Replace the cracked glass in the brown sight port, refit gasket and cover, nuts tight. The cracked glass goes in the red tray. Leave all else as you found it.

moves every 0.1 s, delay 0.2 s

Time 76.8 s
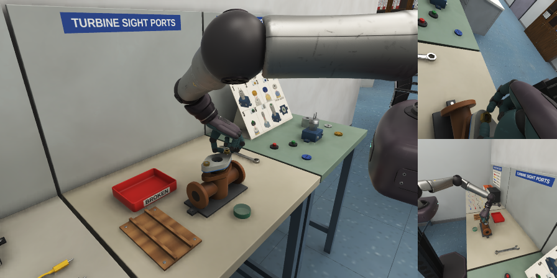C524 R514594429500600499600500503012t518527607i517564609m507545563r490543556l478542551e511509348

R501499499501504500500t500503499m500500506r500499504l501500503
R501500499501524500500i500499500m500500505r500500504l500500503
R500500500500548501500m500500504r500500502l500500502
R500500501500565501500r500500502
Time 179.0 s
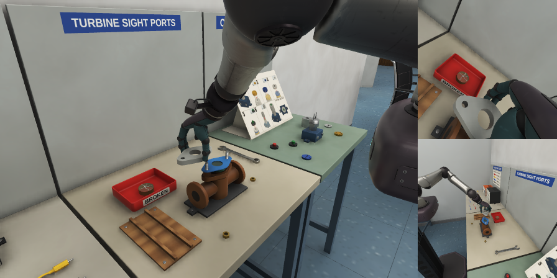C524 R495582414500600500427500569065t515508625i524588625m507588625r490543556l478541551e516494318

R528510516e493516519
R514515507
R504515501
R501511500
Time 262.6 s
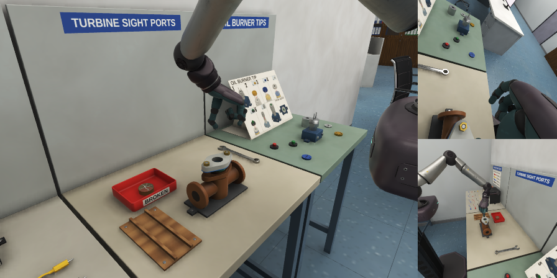C524 R514570429500600500595500531041t515508617i515585618m507543574r490540566l478539559e523465356

hold
hold
hold
hold
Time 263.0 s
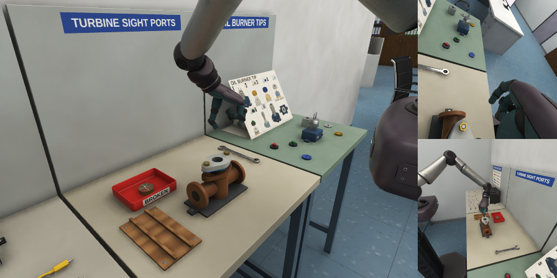C524 R514570429500600500595500531041t515508617i515585618m507543574r490540566l478539559e523465356

done
